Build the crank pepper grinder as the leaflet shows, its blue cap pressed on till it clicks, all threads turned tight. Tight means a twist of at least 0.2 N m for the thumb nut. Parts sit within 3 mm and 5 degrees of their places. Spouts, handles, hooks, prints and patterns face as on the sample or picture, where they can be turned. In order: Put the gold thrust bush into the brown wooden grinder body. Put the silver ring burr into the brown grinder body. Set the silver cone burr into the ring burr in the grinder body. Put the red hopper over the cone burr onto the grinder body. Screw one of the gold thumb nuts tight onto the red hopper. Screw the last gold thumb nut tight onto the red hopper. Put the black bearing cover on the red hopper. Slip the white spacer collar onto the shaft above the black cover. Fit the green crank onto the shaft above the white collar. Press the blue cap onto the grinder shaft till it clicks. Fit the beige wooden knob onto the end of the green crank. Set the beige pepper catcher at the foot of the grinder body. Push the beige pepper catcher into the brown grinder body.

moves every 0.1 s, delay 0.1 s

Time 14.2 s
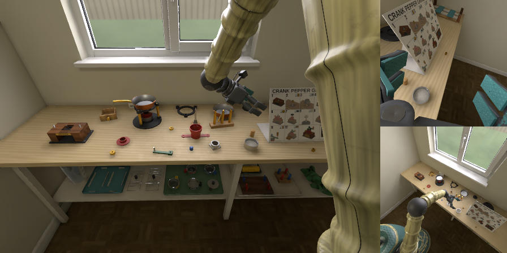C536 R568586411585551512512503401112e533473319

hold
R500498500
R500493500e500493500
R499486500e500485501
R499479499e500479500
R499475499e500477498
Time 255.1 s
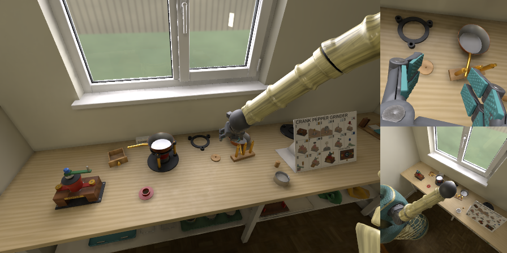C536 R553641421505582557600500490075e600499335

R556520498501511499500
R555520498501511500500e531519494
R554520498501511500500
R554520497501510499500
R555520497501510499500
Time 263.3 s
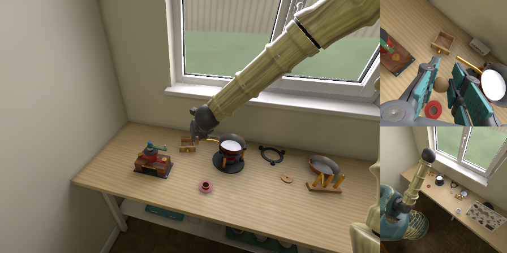C536 R506623404489579560598499520024e581485329

R503499499
R502499499
hold
hold
hold
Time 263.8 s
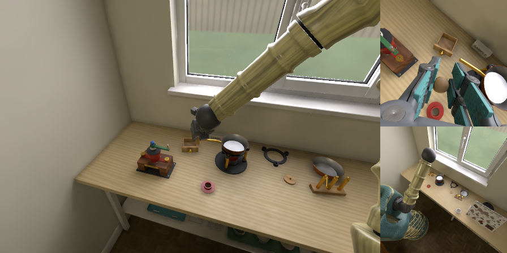C536 R507622404488579560598499520024e581485330

hold
hold
R491502501500499500500
R481504502500497500500
R472506503500494500500
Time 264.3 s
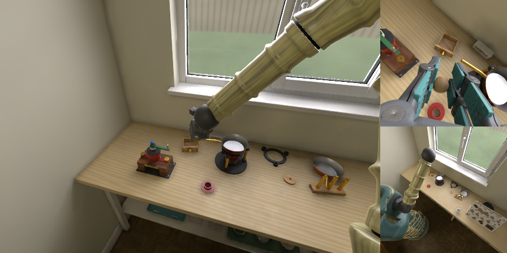C536 R504623405488579560598499521024e579486331

R465508503500492500500
R458509504500491501500
R454510504500490501500e472511516
R457509505500490501500
R462508503500491501500
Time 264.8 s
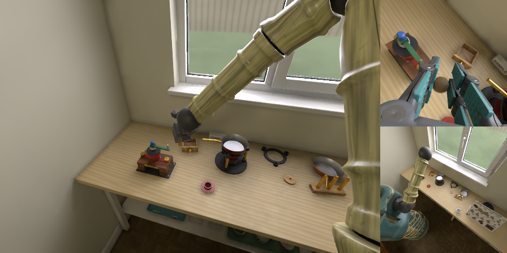C536 R484628407479579557593500536024e567490338

R472506502500494501500
R481504502500496500500
R489502501
hold
hold
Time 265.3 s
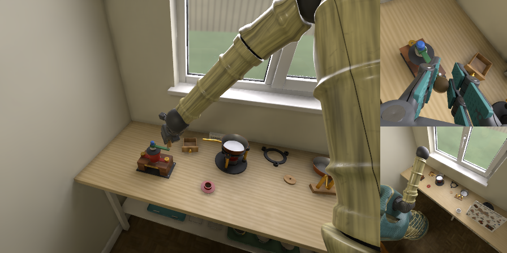C536 R473630408474580555590500543024e558493342

hold
hold
hold
R499500501501500501500
R500500503501500503500
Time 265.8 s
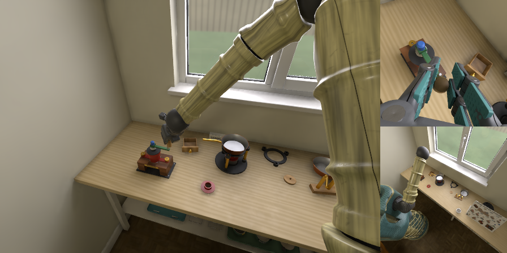C536 R473630408474579555590500543024e558493342

R500501505501500504500
R499501506
R497501505
R496500504
R497501503
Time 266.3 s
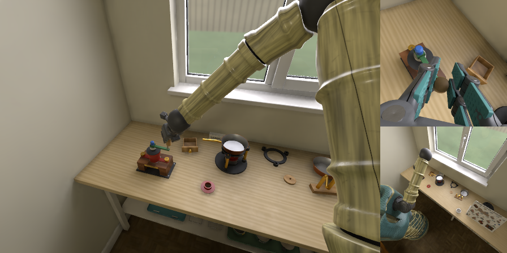C536 R472631411471578556590503543024e563497345

R498501504
R498501505
R497501505
R497502504
R498504502
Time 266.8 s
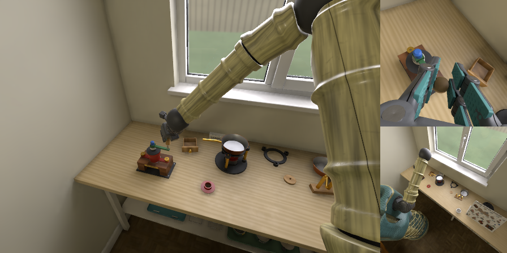C536 R471632414471578556590503543024e561498346

R499505501
R500505500
R499506500
R499506499
R499505500e498503503
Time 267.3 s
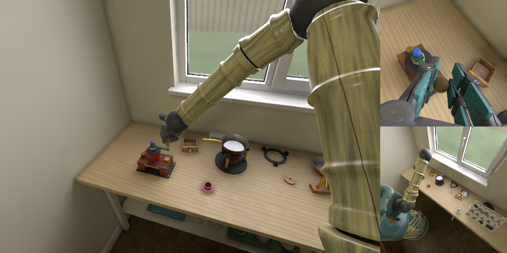C536 R470635414471578556590503543024e561501348

R500505500e498503502
R500505500
R499505500
R499505500
R500506499
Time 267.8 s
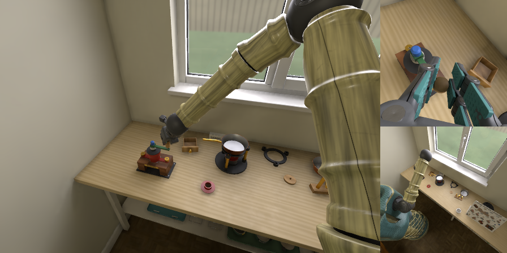C536 R470637414471578556590503543024e560503350

R500506500
R500505500
R499505500
hold
R500502500
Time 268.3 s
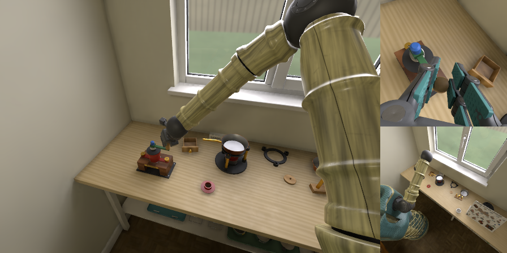C536 R470640414471578556590503543024e561506352

hold
hold
R500499500500500500514
hold
hold
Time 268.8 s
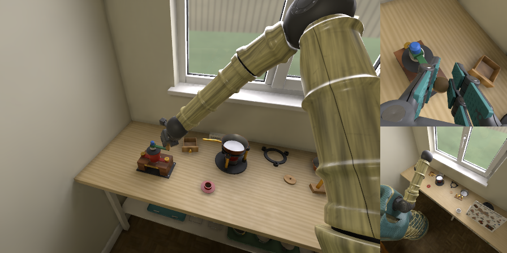C536 R470640414471578556590503543029e561506352

hold
hold
R500493500
R500483500
R502472503499498500500
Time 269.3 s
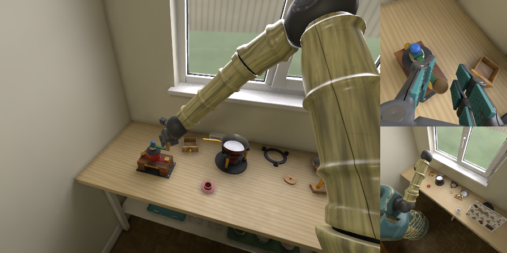C536 R470639414471578556590503543038e561505351

R504466507498494499540
R508471514498491498540
R512484519498490498540
R514493523497490498540
R514494526497489497520
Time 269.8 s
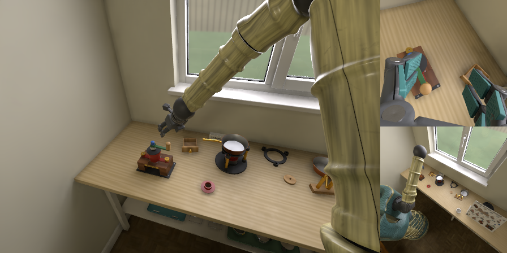C536 R475626421465580549583503555084e554490340

R516497530497484496500e436494487
R521505534496479495500e461514507
R528517536495476494500e480527522
R528524535496475494500
R523528530497475493500
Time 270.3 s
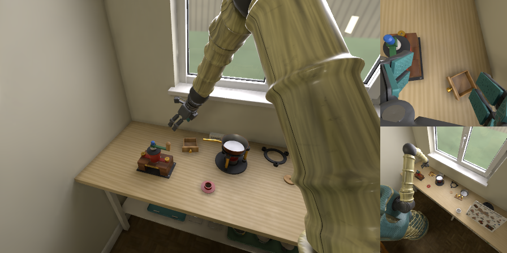C536 R486629439458586528559502581101e528492338

R520530526498475493500
R519535523499476493500
R520540523499477493500
R520541522500479494500
R516537518500483495500
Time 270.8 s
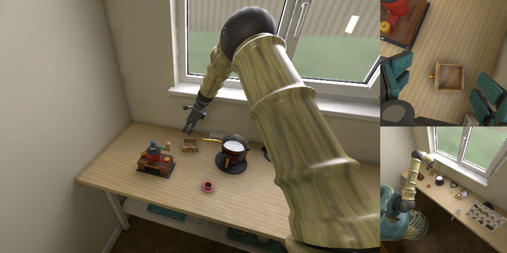C536 R498648452462592506516501599101e529515355

R512528513501489496500
R508520508501493498500
R505511504501497499500
hold
hold
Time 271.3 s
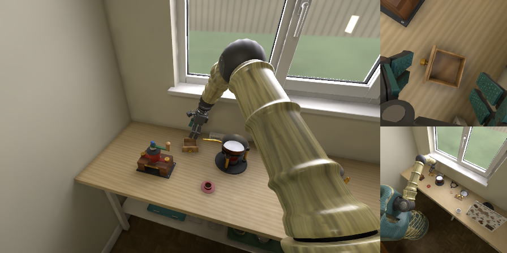C536 R503660458465594500500500600101e531531363

hold
hold
hold
R499506496500500500460
R498513491500500500460
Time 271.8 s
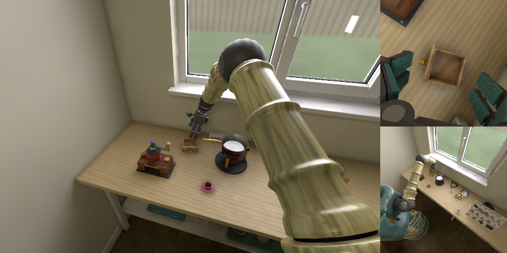C536 R503660458466594500501500600101e531531363

R497519486500499500460
R497523484500499500460
R498526487500500500475
R499528491
R499526495
